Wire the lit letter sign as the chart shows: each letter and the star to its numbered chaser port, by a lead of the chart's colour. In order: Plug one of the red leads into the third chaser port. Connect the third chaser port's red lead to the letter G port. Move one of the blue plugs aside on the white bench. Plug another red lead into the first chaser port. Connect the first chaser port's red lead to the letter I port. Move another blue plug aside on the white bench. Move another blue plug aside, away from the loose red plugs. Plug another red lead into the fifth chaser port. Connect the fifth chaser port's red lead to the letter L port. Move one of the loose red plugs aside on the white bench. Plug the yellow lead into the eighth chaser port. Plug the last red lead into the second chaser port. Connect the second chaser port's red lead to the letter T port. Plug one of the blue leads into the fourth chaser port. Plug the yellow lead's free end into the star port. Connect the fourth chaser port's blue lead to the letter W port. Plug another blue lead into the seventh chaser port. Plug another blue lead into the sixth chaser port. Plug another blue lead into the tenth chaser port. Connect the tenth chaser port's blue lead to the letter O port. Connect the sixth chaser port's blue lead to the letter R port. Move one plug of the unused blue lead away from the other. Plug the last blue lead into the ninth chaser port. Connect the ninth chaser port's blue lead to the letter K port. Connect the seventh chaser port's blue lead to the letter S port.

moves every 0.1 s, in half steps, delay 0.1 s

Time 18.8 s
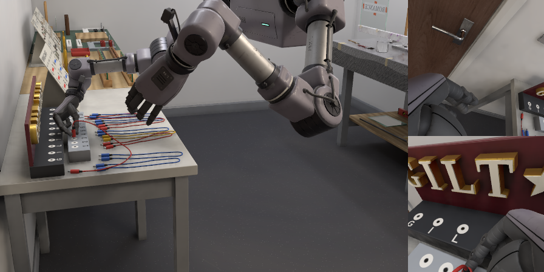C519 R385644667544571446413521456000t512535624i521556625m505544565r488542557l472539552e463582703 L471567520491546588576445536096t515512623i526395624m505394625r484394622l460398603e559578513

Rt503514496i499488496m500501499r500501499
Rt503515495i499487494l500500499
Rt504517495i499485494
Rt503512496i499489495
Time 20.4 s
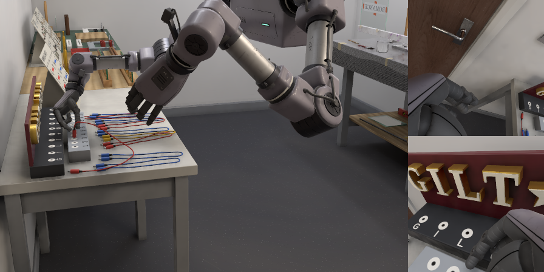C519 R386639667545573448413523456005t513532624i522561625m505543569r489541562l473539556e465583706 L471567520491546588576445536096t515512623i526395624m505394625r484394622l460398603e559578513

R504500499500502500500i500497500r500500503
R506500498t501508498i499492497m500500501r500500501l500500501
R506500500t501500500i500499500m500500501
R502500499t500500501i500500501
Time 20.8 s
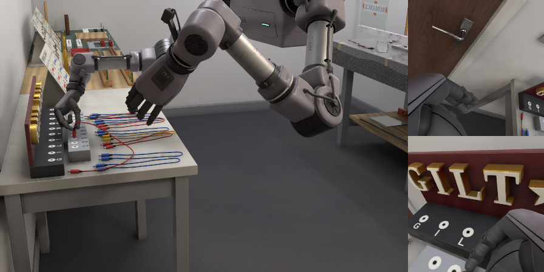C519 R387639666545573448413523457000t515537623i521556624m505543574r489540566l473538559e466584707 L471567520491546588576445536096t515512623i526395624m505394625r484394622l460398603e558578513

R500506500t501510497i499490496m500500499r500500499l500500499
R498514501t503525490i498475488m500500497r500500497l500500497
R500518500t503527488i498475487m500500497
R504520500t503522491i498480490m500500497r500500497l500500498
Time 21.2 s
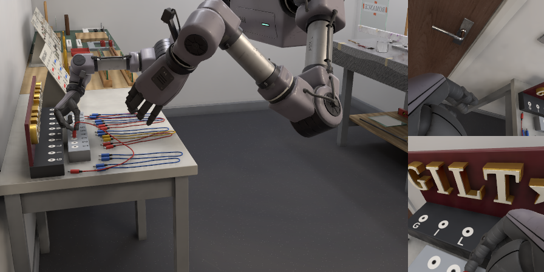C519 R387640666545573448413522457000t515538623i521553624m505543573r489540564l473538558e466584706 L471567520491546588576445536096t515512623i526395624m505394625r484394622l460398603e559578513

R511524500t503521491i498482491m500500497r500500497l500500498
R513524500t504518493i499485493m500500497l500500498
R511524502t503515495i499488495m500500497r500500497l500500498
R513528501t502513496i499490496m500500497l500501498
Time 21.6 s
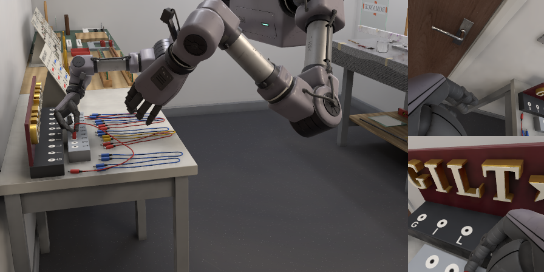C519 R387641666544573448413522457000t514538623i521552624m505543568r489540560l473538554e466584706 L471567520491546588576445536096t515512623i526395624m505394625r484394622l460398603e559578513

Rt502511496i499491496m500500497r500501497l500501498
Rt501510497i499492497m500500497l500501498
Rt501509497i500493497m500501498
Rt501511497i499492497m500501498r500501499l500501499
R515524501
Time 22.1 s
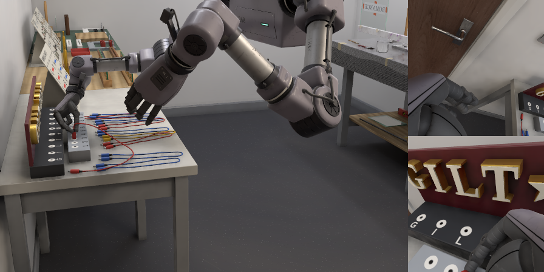C519 R386641666544573447413521456000t515537623i521553624m505544564r488541557l472539552e466584705 L471567520491546588576445536096t515512623i526395624m505394625r484394622l460398603e559578513

R509512501t501507498i500496498m500500502r500500502l500500501
R501498502t500498500i501505501m500499507r500499505l500499504
R493490511503498501500t500492501i501510502m500498508r500499505l500500506
R484482521503494508500t500490501i501510501m500499507r500499506l500499505
R482470520502486516500t500493501m500501505r500500505l500499504
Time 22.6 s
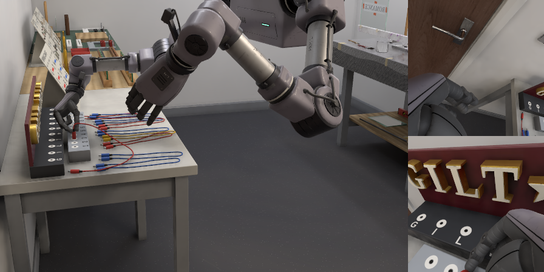C519 R386641667545573448413522456001t515535624i521558625m505543569r489540561l473539555e465583705 L471567520491546588576445536096t515512623i526395624m505394625r484394622l460398603e558578513

R487462511503478526500
R499466492507472536500
R510472475507468542500
R518478451506466545500t500501500
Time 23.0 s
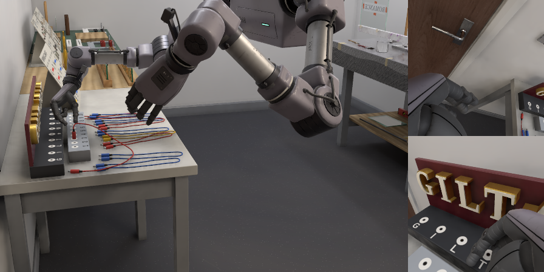C519 R383634670537582457417508444011t515528625i522565625m505544574r489540566l473538559e465582709 L471567520491546588576445536096t515512623i526395624m505394625r484394622l460398603e558578513

R521484437506466545500
R524490427506468545500
R527492424506470545500
R530496419506470547500
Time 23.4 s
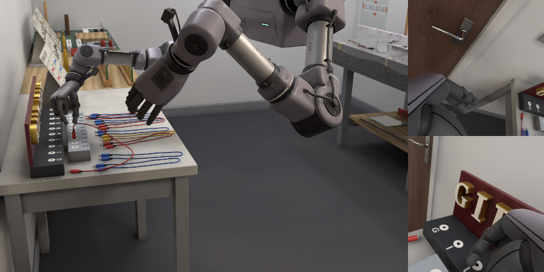C519 R386631658517593468434487426011t515529625i522565625m505544574r489540566l473538559e472587709 L471567520491546588576445536096t515512623i526395624m505394625r484394622l460398603e558578513

R530498419506472547500
R529500417506476545500
R532504418506476545500
R530510421507478549500
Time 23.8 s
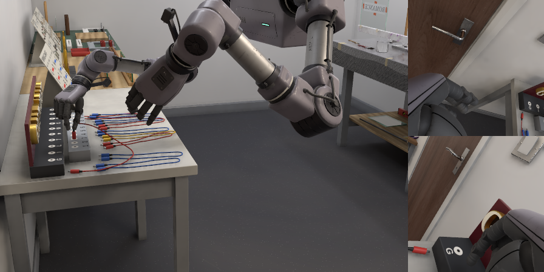C519 R391630641490596474458473414010t515529625i522565625m505544574r489540566l473538559e481596701 L471567520491546588576445536096t515512623i526395624m505394625r484394622l460398603e558578513

R531518422508478550500
R529526428509480548500
R527536435510482550500
R521542447508486546500
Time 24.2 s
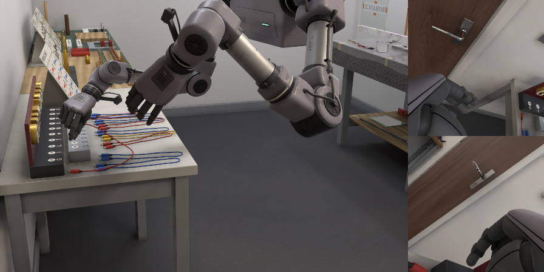C519 R397633625461589476483468407010t515529625i522565625m505544574r489541566l473538559e492604687 L471567520491546588576445536096t515512623i526395624m505394625r484394622l460398603e558578513

R520550461509490541500
R514550474508492533500
R510550481508494527500
R505540490506496521500
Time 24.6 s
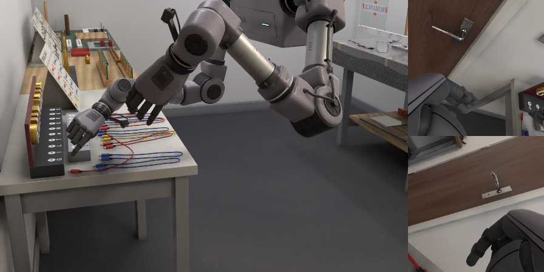C519 R400642616438575477500471404010t515529625i522565625m505544574r489541566l473538559e503607678 L471567520491546588576445536096t515512623i526395624m505394625r484394622l460398603e558578513

R503534497504498516500
R502520499501498508500
R500506500
hold
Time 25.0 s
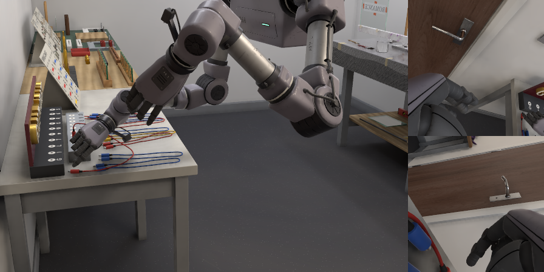C519 R400649615430568478505475403010t515529625i522565625m505544574r489541566l473538559e505607677 L471567520491546588576445536096t515512623i526395624m505394625r484394622l460398603e558578513

R500500500
R500502500
R501512502
R501520502
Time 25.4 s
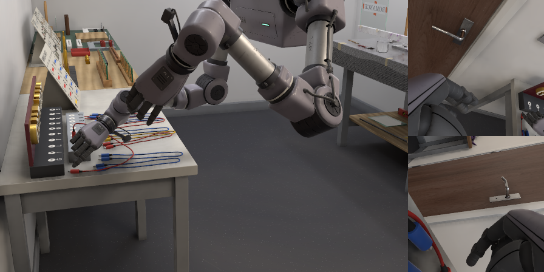C519 R400649615430568478506474404010t515529625i522565625m505544574r489541566l473538559e505607677 L471567520491546588576445536096t515512623i526395624m505394625r484394622l460398603e559578513

R501526502501500502500
R500528500
R500524500
R500518500
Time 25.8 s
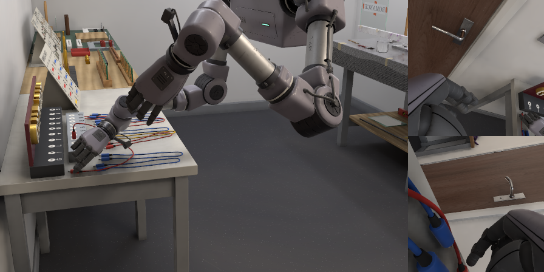C519 R400655615430568478506475403010t515529625i522565625m505544574r489541566l473538559e504607677 L471567520491546588576445536096t515512623i526395624m505394625r484394622l460398603e559578513

Rt501499500i500499500
R502510499
Rt504496500
Rt505496501
Rt504499501
Rt503502501i500497500
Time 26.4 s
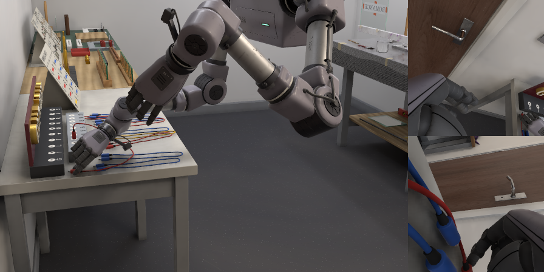C519 R400655615429567478506475403008t512531623i522564625m505544574r489541566l473538559e504607677 L471567520491546588576445536096t515512623i526395624m505394625r484394622l460398603e559578513

Rt503502501
Rt503503501i500496501
Rt503504500i499496500
Rt503504500i499495500
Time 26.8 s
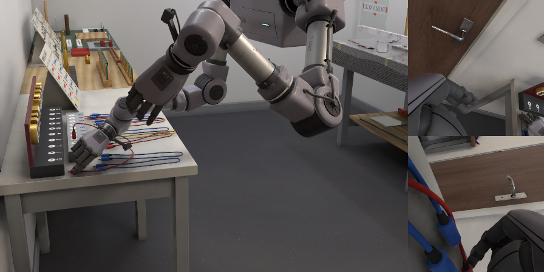C519 R400655615429567478506475403004t512533624i522561626m505544574r489541566l473538559e504607677 L471567520491546588576445536096t515512623i526395624m505394625r484394622l460398603e559578513

Rt503505500i499494499
R503508501t503501500i500498499
Rt503505499i499494498m500500499r500500499
Rt503509497i499490496m500500497r500500497l500500497
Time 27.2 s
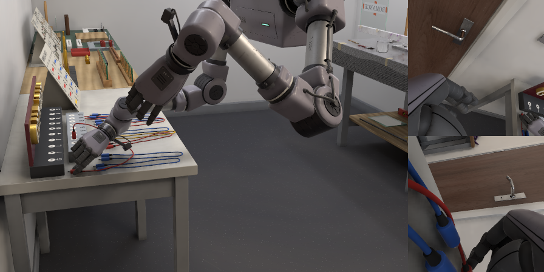C519 R400655615429567478506474404001t512535624i521559626m505544574r489541566l473538559e504607677 L471567520491546588576445536096t515512623i526395624m505394625r484394622l460398603e559578513

R503506501t504511496i499487495
R503500501t503510497m500500497r500500497
R503490503m500500497r500500497l500500498
R503474501m500500497l500500498
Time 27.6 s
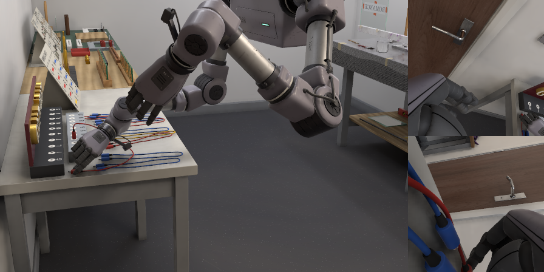C519 R400655615430568478506474404000t513536624i521557625m505544571r489541562l473538556e504607677 L471567520491546588576445536096t515512623i526395624m505394625r484394622l460398603e559578513

R500464500t502507498i499492498m500500497r500500497l500500498
R497474499t502505499i500496499m500500497l500501498
R500492500m500500497r500501498
Rm500500499
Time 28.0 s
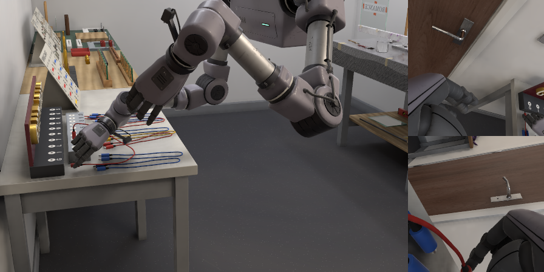C519 R400650615430568478506475403000t513535624i521557626m505544567r488541559l473539553e505607677 L471567520491546588576445536096t515512623i526395624m505394625r484394622l460398603e558578513

Rr500501500
R500496500
R498482501499502498500t502505499m500500501r500500501l500500501
R497464499496504495500i500496499r500500502
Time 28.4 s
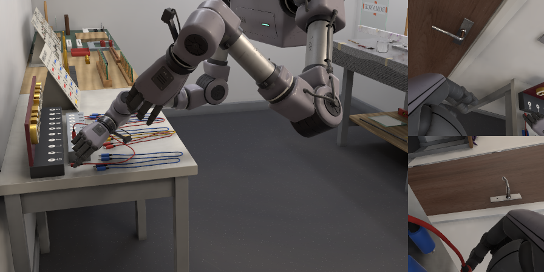C519 R400650615430568478506475403000t513535624i521558626m505544566r488542558l473539553e505607677 L471567520491546588576445536096t515512623i526395624m505394625r484394622l460398603e559578513

R496446500490512489500m500500501
R492434501484518485500t501505499m500500501
R488430502477528477500
R482436502472536470500
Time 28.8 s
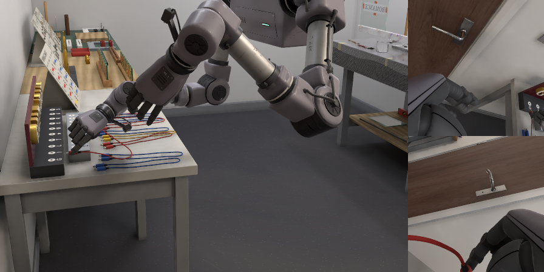C519 R399638615434572478494466406000t513535625i521558626m505544567r488542560l473539554e506607677 L471567520491546588576445536096t515512623i526395624m505394625r484394622l460398603e559578513

R480448503469540467500
R478460504466542466500
R479472506464542466500t501505498i499495498
R479480506466544466500t501507498i499493498r500500499
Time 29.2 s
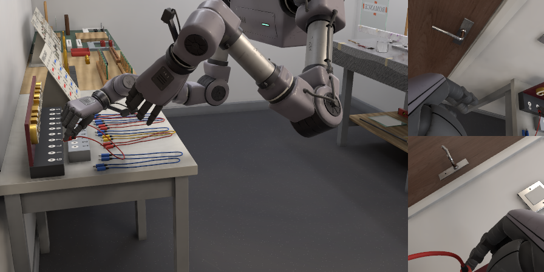C519 R396628616447582477459452423000t513536625i521558626m505544568r488542560l473539554e506607673 L471567520491546588576445536096t515512623i526395624m505394625r484394622l460398603e559578513

R479486506466542466500t502508498m500500499
R478490504466542466500t502509498i499492498m500500498r500500498l500500499
R479496506465544464500
R481500505465544464500m500500498l500501498
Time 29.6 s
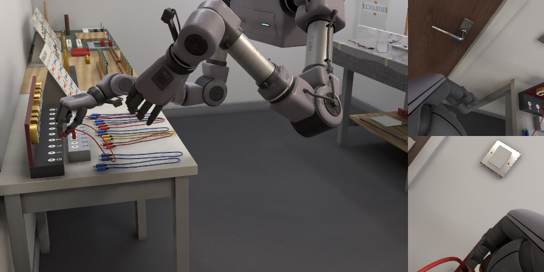C519 R392626617460587470427451452000t512536624i521557626m505544566r488542559l473539554e504607669 L471567520491546588576445536096t515512623i526395624m505394625r484394622l460398603e559578513

R479502508465544464500r500501499
R479504508466542466500
R479506508466542466500
R481512505465544464500
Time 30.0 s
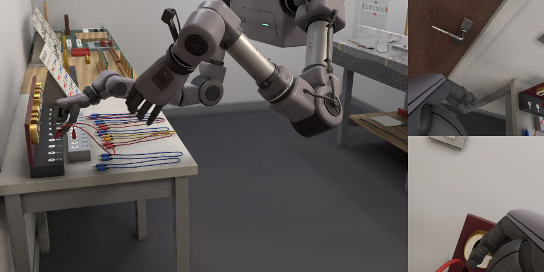C519 R388626618471587460409462484000t511536624i521557626m505544565r488543558l472540552e501606666 L471567520491546588576445536096t515512623i526395624m505394625r484394622l460398603e559578513

R481514505466542466500
R481518505466542466500t503507498
R483522506471538468500t503506498i499494497r500499500
R487528505474534471500i500495498m500500501r500499501l500499501
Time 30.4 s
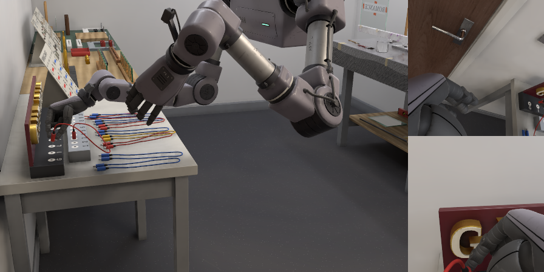C519 R384629618479581446403488520000t511536624i521557626m505544565r488543558l472540552e496604664 L471567520491546588576445536096t515512623i526395624m505394625r484394622l460398603e559578513

R489536504479528478500t503505498m500500502r500499502l500499502
R491540503483522483500t503505499
R495540504487514488500m500500502
R498534501493508494500
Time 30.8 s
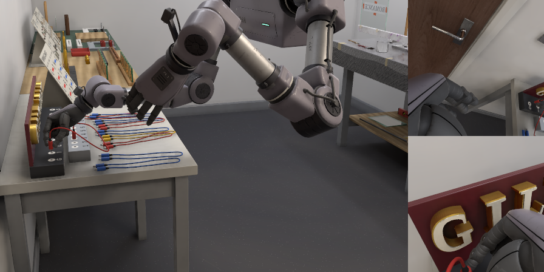C519 R382637619480575437409511541000t512536624i521557626m505544567r488542559l473539554e493603663 L471567520491546588576445536096t515512623i526395624m505394625r484394622l460398603e559578513

R500520500
hold
R500500500
hold
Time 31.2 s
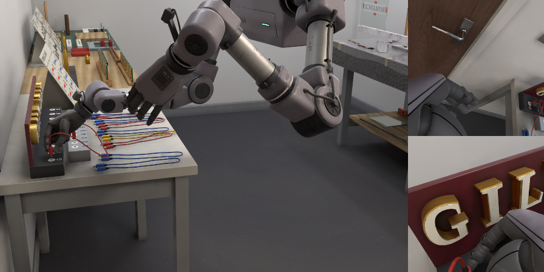C519 R382640619480574436411513543000t512536624i521557626m505544568r488542559l473539554e492603663 L471567520491546588576445536096t515512623i526395624m505394625r484394622l460398603e559578513

hold
hold
R498504501495500493500
R496510501489500487500t501508498i499493498
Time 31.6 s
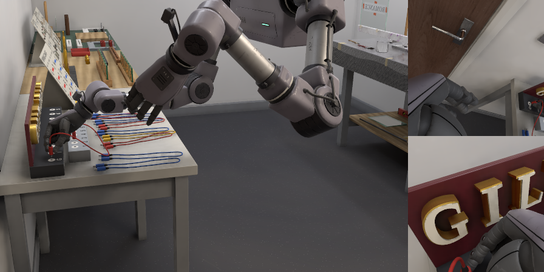C519 R382640619480574436411513543000t512536624i521557626m505544568r488542559l473539554e492603663 L471567520491546588576445536096t515512623i526395624m505394625r484394622l460398603e559578513

R494510502491500488500m500500499
R499510503496500495500m500500498r500500499l500500499
R501508502t503508498
R503510501i499492497m500500498r500501498
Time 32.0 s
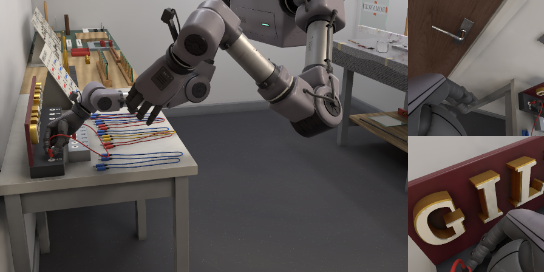C519 R381642619485572432412521542000t511536624i521557626m505544566r488542559l473539553e490602665 L471567520491546588576445536096t515512623i526395624m505394625r484394622l460398603e559578513

R500508500
R502510499
R504510500t503509497l500501499
R504512500t502510497i499491497m500501499r500500499
